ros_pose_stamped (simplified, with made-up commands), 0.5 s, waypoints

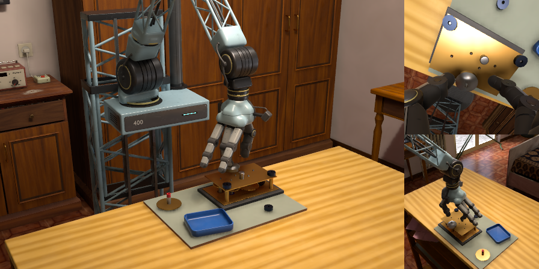R 633 79 118, 0 0 -100, 45 -89 0, 57, tips 0 -41 176, 30 125 157, 0 39 178, -30 125 157. Camera 1800 -636 699, -83 43 -35, 46 89 -1
pose: {position: {x: 0.6330, y: 0.0788, z: 0.1184}, orientation: {x: -0.973, y: -0.231, z: -0.001, w: 0.001}}
gripper: {position: 0.0571}
thumb: {thumb_x: 0.0000, thumb_y: -0.0413, thumb_z: 0.1757}
index: {index_x: 0.0303, index_y: 0.1249, index_z: 0.1566}
middle: {middle_x: 0.0000, middle_y: 0.0390, middle_z: 0.1780}
ring: {ring_x: -0.0303, ring_y: 0.1250, ring_z: 0.1566}

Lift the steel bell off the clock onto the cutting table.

pose: {position: {x: 0.6062, y: 0.0762, z: 0.1117}, orientation: {x: -0.999, y: -0.032, z: 0.000, w: -0.001}}
gripper: {position: 0.0574}
thumb: {thumb_x: 0.0000, thumb_y: -0.0412, thumb_z: 0.1753}
index: {index_x: 0.0303, index_y: 0.1250, index_z: 0.1565}
middle: {middle_x: 0.0000, middle_y: 0.0391, middle_z: 0.1780}
ring: {ring_x: -0.0303, ring_y: 0.1250, ring_z: 0.1565}
